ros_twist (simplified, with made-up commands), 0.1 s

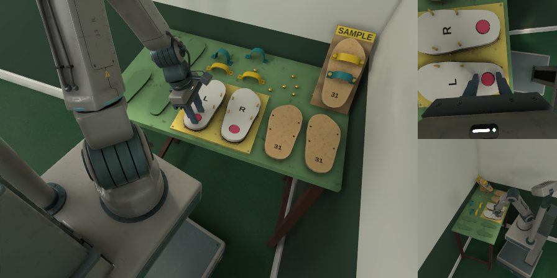R 364 23 41, 8 -35 -93, -98 -22 0, 39. Base. Camera -94 -294 700, 50 29 -82, 55 -84 3

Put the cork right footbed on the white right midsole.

twist: {linear: {x: 0.005, y: -0.015, z: 0.095}, angular: {x: 0.05, y: 0.08, z: 0.17}}
gripper: {position: 0.044}
cmd_vel: {linear: {x: 0.000, y: 0.000}, angular: {z: 0.00}}
